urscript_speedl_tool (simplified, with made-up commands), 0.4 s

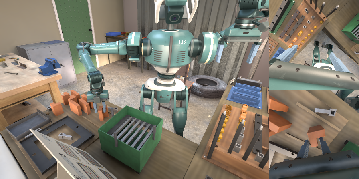R -206 495 670, 0 100 0, 100 0 9, 35. L 407 179 580, 0 100 0, -99 0 14, 110. Base. Camera 574, -1 48 88, 100 2 0

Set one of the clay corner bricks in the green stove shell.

right: speedl(in_tool([0.002, -0.001, 0.001, 0.00, 0.00, 0.00]), a=5)
right: rq_move(254)
left: speedl(in_tool([0.000, 0.000, 0.000, 0.00, 0.00, 0.00]), a=5)
left: rq_move(0)
set_base([0.000, 0.000, 0.000])
